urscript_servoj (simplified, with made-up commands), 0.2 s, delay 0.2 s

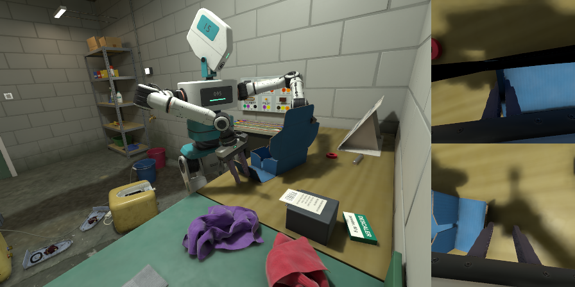R joints 102 35 -117 96 -76 53 -130, 501 -109 32, 9 28 -96, 8 -96 -27, 45. L joints 107 47 -123 100 98 -69 52, 472 267 30, 1 1 -100, 8 -100 -1, 9. Torso joints 334. Base. Camera 1090 -554 437, -83 46 -32, 50 86 -6
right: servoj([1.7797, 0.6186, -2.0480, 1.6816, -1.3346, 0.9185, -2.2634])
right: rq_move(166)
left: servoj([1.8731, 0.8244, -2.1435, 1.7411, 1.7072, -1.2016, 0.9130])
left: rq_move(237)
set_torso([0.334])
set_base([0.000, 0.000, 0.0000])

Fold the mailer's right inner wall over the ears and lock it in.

right: servoj([1.6621, 0.6669, -1.8960, 1.6193, -1.1338, 0.8791, -2.4569])
right: rq_move(165)
left: servoj([1.8679, 0.8089, -2.1438, 1.7295, 1.7163, -1.2096, 0.9129])
left: rq_move(255)
set_base([0.000, 0.000, -0.0002])
